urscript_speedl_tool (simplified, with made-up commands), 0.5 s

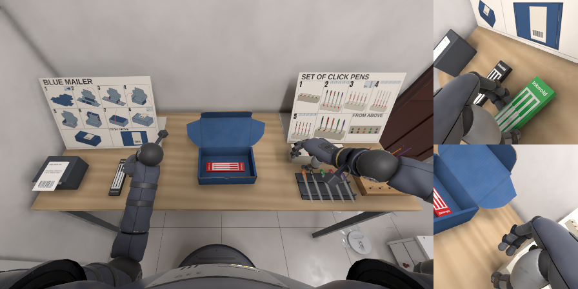R 284 528 312, -8 98 16, -44 -18 88, 32, tips 15 23 125, 23 70 126, 7 70 125, -10 40 66, -21 39 60. L -293 648 334, 0 100 -1, 95 0 -31, 35, tips 14 -21 124, 25 -73 126, 7 -70 124, -10 -41 58, -21 -40 53. Base. Head 0 54. Camera 671, 0 81 58, 100 0 0

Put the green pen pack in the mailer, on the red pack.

right: speedl(in_tool([0.000, 0.000, 0.000, 0.00, 0.00, 0.00]), a=5)
right: rq_move(171)
right: set_thumb([0.000, 0.000, 0.000])
right: set_index([0.000, 0.000, 0.000])
right: set_middle([0.000, 0.000, 0.000])
right: set_ring([0.000, 0.000, 0.000])
right: set_little([0.000, 0.000, 0.000])
left: speedl(in_tool([0.035, 0.095, -0.069, -0.01, 0.02, 0.57]), a=5)
left: rq_move(200)
left: set_thumb([0.002, -0.002, 0.002])
left: set_index([0.000, 0.000, 0.000])
left: set_middle([0.000, 0.000, 0.000])
left: set_ring([-0.002, -0.003, -0.004])
left: set_little([-0.002, -0.004, -0.003])
set_base([0.000, 0.000, 0.000])
set_head([0.00, 0.00])
